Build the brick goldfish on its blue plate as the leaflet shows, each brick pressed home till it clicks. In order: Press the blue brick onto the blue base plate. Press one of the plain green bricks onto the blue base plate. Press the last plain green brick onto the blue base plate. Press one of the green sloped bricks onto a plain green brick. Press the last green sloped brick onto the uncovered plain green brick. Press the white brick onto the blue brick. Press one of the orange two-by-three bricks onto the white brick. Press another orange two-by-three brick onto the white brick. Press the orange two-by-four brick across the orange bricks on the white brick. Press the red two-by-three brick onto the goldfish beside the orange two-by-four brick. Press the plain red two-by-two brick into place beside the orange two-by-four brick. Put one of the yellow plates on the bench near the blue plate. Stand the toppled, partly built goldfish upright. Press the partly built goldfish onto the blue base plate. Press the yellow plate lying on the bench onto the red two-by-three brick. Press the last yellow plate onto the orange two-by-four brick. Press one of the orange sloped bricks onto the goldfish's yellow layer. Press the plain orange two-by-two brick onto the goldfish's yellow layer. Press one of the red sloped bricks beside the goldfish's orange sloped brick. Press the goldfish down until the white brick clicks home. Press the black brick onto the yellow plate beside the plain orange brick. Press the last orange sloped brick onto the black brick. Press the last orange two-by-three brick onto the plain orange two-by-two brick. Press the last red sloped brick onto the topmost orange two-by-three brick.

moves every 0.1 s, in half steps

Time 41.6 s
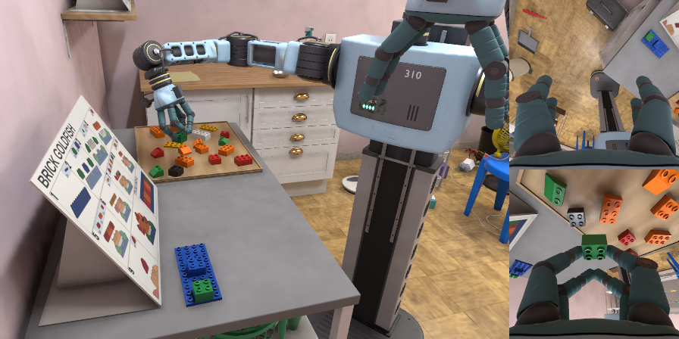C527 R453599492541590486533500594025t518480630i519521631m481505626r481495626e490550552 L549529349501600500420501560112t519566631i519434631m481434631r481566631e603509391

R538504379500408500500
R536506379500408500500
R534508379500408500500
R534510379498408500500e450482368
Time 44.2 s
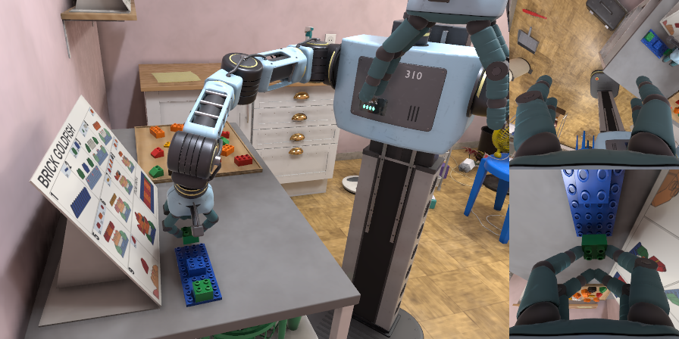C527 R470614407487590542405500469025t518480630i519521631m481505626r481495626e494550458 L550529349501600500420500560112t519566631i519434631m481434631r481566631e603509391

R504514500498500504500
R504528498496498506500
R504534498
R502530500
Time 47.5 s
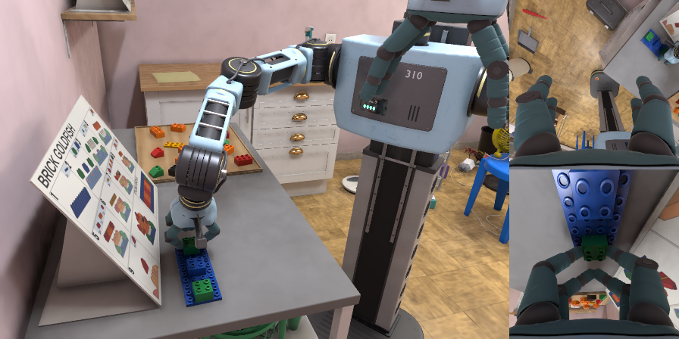C527 R471622407483591539405496468025t518480630i519521631m481505626r481495626e493553459 L550529349500600500420500560112t519566631i519434631m481434631r481566631e603509391

R500524504
R500524504
hold
hold
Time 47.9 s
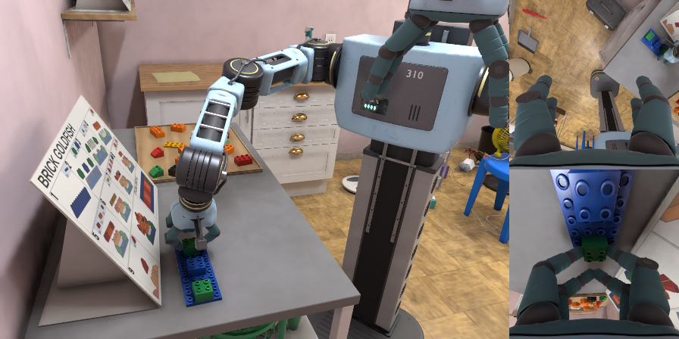C527 R471622407483591538405496468025t517481630i519522631m481505626r481495626e493554459 L550529349500600500420500560112t519566631i519434631m481434631r481566631e603509391

R500514502
R500506502
R500502502
R500500502
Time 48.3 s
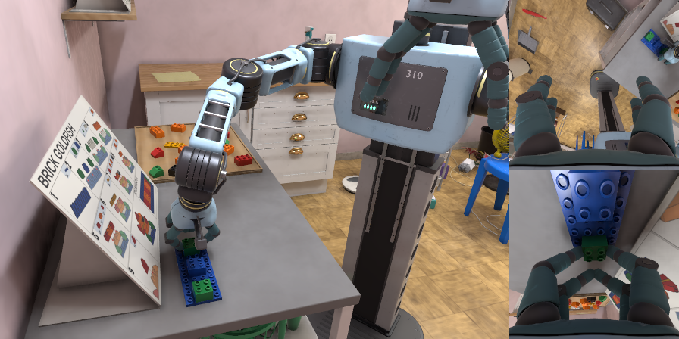C527 R471622407484591538405496468025t518480630i519521631m481505626r481495626e493554459 L550529349500600500420500560112t519566631i519434631m481434631r481566631e603510391

hold
hold
R502502504500500500500
hold
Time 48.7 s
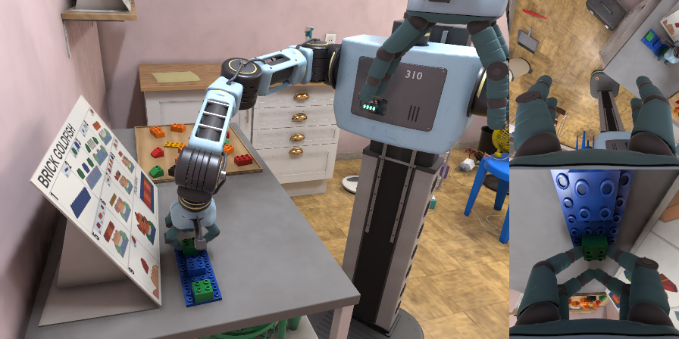C527 R471622407484591539405496468025t518480630i519522631m481505626r481495626e493554459 L550529349501600500420500560112t519566631i519434631m481434631r481566631e603509391

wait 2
R502500502t501516494i500474489m500489494r500511494
Rt500505498i500491497m500496498r500504498
Rt500499500i500501500m500501500r500499500
R502498502t500497500i500503500m500503500r500497500
R502490504t500495500i500505500m500505500r500495500
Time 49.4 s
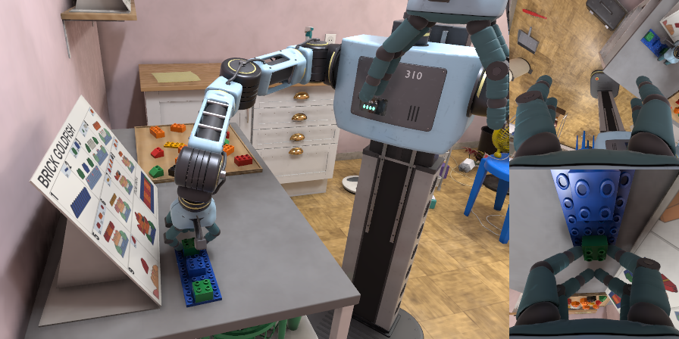C527 R471622406484591539405497468031t518478630i519525631m481508626r481492626e493554459 L550529349501600500420500560112t519566631i519434631m481434631r481566631e603509391

R502476504t500489501i500509500m500516503r500484503
R502448508500502500500t500492501i500507500m500518504r500482504
R503420520500506500500t501496501i500503500m500516504r500484504
R504400554500520500500m500510502r500490502e456442553
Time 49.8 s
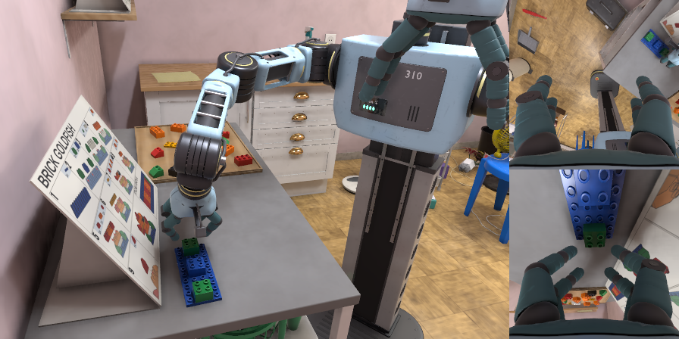C527 R471614408484591539405496469045t518469631i519531631m481525630r481475630e491550461 L550529349501600500420500560112t519566631i519434631m481434631r481566631e603509391

R507394592500536500500i500499500m500506501r500494501e437438586
R510406628502552498500e432430616
R513426654502562498500r500498501e434444636
R515448667504568496500e443460650
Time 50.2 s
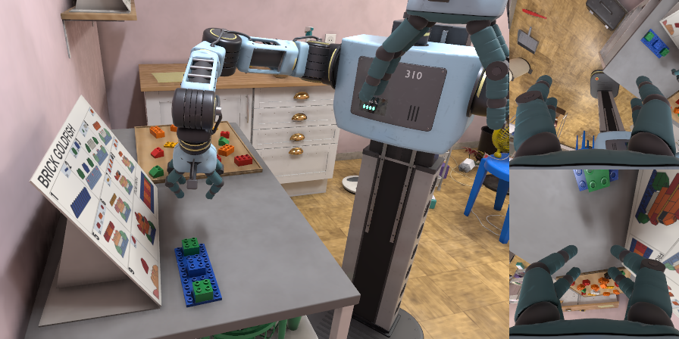C527 R472601426494591540400496494044t519470631i519530631m481529631r481471631e481540477 L550529349501600500420500560112t519566631i519434631m481434631r481566631e604509391

R514464673504570496500
R514478675504572496500
R516486675502572496500
R516494675502574496500
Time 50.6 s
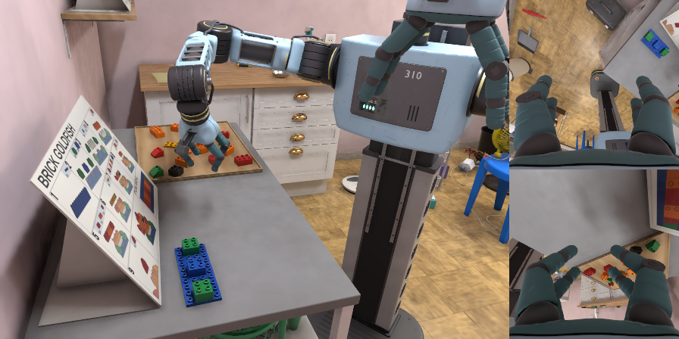C527 R474597452510591540405497531044t519470631i519530631m481529631r481470631e474538503 L549529349501600500420500560112t519566631i519434631m481434631r481566631e603509391

R516500673502574496500
R517506671502572496500
R517510671502572496500
R515512669502572496500
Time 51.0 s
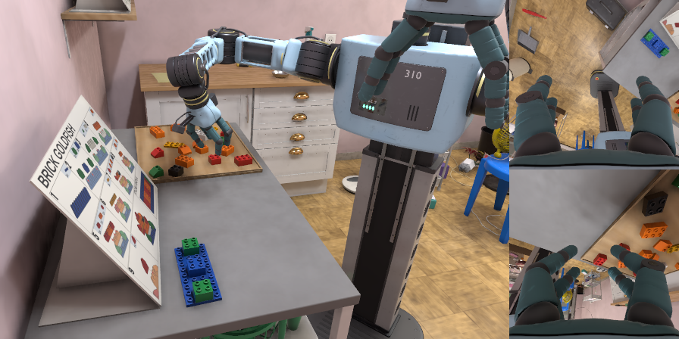C527 R476598478525591532423499564044t519470631i519530631m481529631r481470631e478545532 L549529349501600500420500560112t519566631i519434631m481434631r481566631e603509391

R515516669502572496500
R515520669502572496500e611548644
R515524669502572496500e624524630
R515526669502572496500e632488616
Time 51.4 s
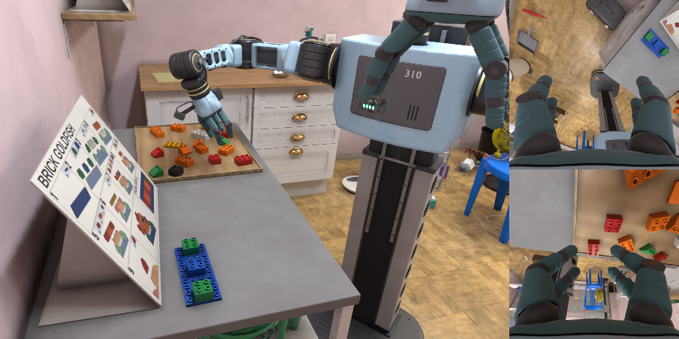C527 R478601503538591519453501588044t519470631i519530631m481529631r481470631e494553556 L549529349501600500420500560112t519566631i519434631m481434631r481566631e603509391

R513526668504570498500e635452594
R511528668504570498500e630424576
R507530666504568500500e616426554
R505532654502564502500
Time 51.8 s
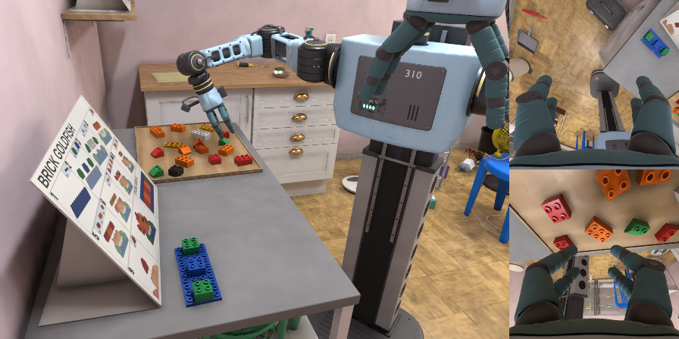C527 R480606528544590504488501599044t519470631i519530631m481529631r481470631e514545570 L550529349500600500420500560112t519566631i519434631m481434631r481566631e603509391

R506532636502556502500
R507532606502542502500
R506530574502530500500
R505522544
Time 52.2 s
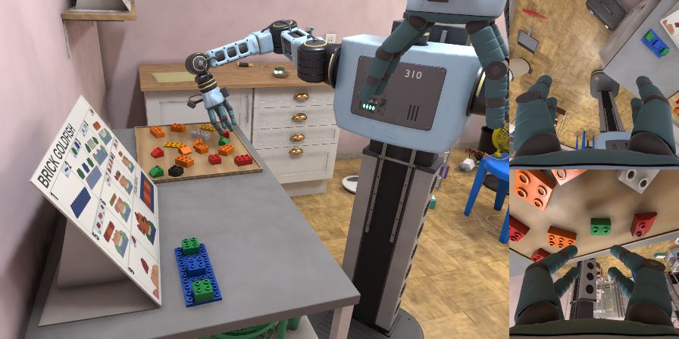C527 R480611544543590494511501599044t519470631i519530631m481529631r481470631e525541573 L550529349501600500420500560112t519566631i519434631m481434631r481566631e603510391

hold
hold
hold
hold
hold
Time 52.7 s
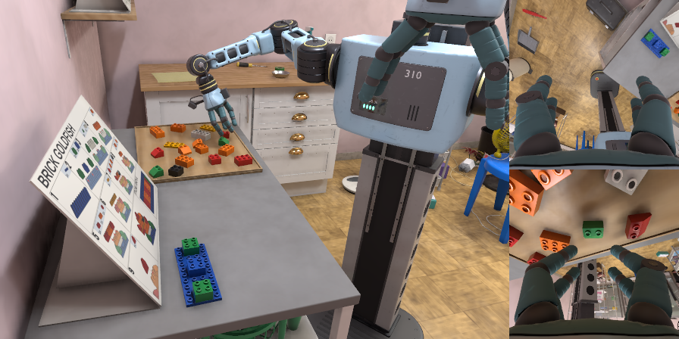C527 R480613546543590494513500599044t519470631i519530631m481529631r481470631e526541573 L550529349501600500420500560112t519566631i519434631m481434631r481566631e603510391

R502516500t500503500i500496500m500497500r500504499
R502532500t500507498i500489498m500490498r500511497
R502544500t500503499i500495499m500496499r500505499e486512498
R502544500t500499501i500501501m500502501r500498501e486516498
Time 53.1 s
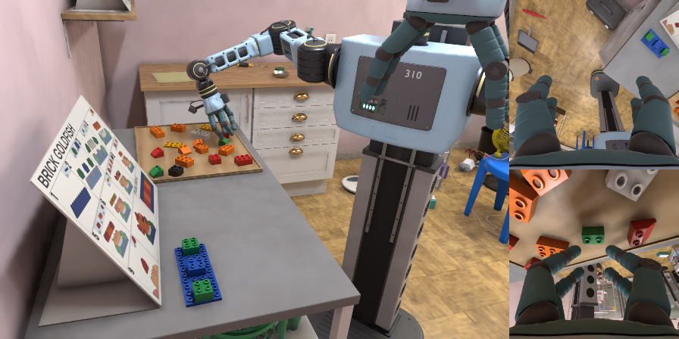C527 R480617546544590494513500599033t519474630i519524630m481524630r481477630e525542573 L550529349501600500420500560112t519566631i519434631m481434631r481566631e603509391

R502534500t500497501i500505501
R502522500i500504501r500496501
R502512500
hold
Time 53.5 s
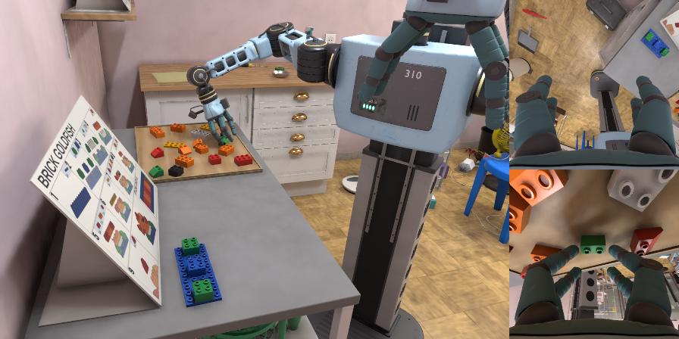C527 R480621546544590494513500599040t519472631i519528631m481528631r481472631e524544573 L550529349501600500420500560112t519566631i519434631m481434631r481566631e603509391

hold
hold
hold
Rt500512500i500488500m500488500r500512500
hold
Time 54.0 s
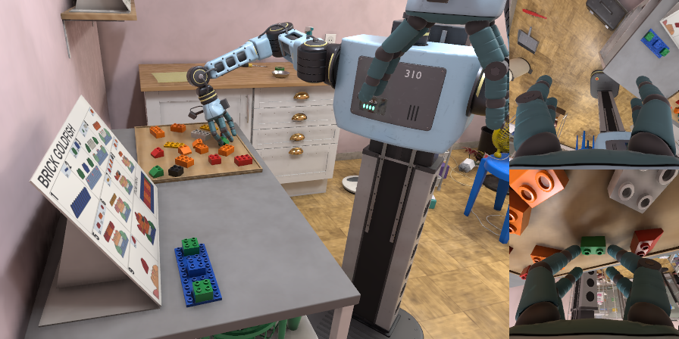C527 R480621546543590494513500599030t519477631i519523631m481523632r481477631e523544573 L550529349501600500420500560112t519566631i519434631m481434631r481566631e603509391

Rt500506500i500495500m500495500r500505500
Rt500504498i500490496m500492497r500508497
Rt500512494i500477490m500482491r500517492
Rt500520491i500467484m500472485r500527486
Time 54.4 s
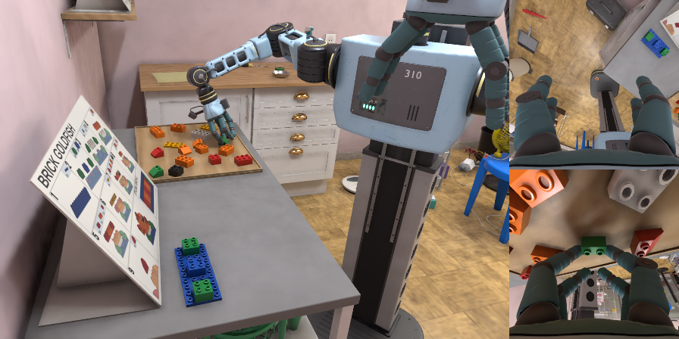C527 R480621546543590494513500599026t519479630i519521631m481509627r481491627e523544573 L550529349501600500420500560112t519566631i519434631m481434631r481566631e603509391

Ri500470485m500478488
Rt500522492i500468484m500485492r500515492
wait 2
R504474494
R503448480500502500500
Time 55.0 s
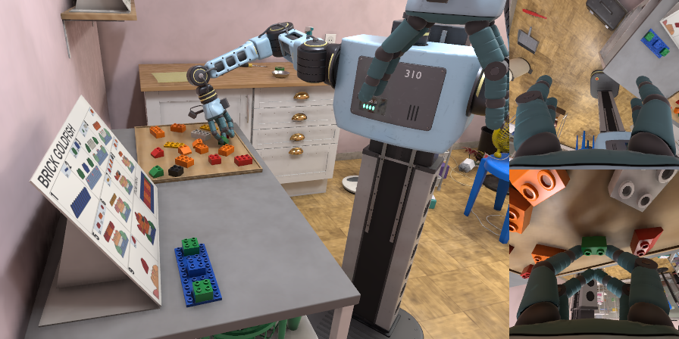C527 R480620545543590494513500599025t519480630i519521631m481505625r481494626e524544573 L549529349501600500420500560112t519566631i519434631m481434631r481566631e603509391

R504426440500510500500
R505418398500518500500e490500498
R507426356500526500500
R507436332500530500500
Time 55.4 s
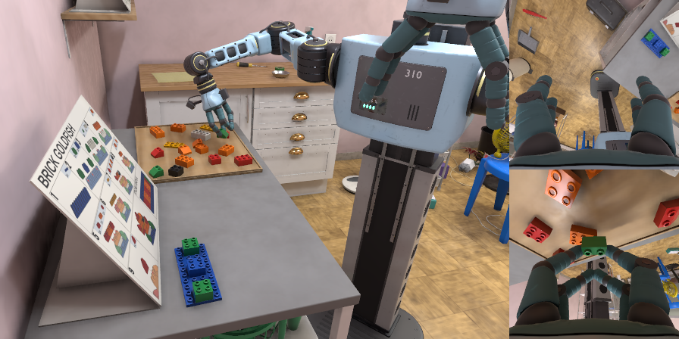C527 R480608530542590491522500598025t519480630i519521631m481505626r481494626e523542573 L550529349501600500420501560112t519566631i519434631m481434631r481566631e603509391

R510450318500534498500
R510460312498536498500e419512467
R510468308498536498500e407514457
R510474306498536500500e398518445 Le496502502
